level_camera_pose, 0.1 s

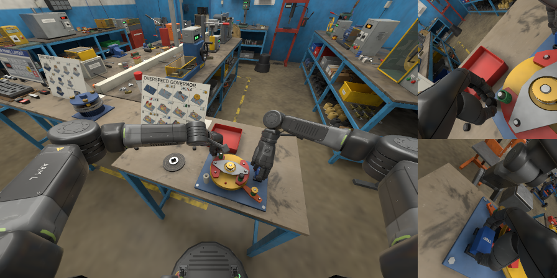R 221 521 325, -4 100 5, -32 4 -95, 50, tips 15 15 124, 24 79 126, 7 80 125, -10 43 56, -22 42 51. L 30 503 417, 0 100 3, -56 3 -83, 13, tips 15 -30 125, 24 -58 126, 6 -58 125, -10 -43 56, -22 -42 51. Base. Head 0 45. Camera 576, 0 71 70, 100 0 0
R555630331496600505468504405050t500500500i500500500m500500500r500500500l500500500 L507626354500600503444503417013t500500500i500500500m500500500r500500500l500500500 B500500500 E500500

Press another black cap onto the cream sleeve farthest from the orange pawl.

R555631331495600507468505405035t504540487i498479496m499480494 L507625354500600503444503417000t501484495i498510496m500506497l501500501
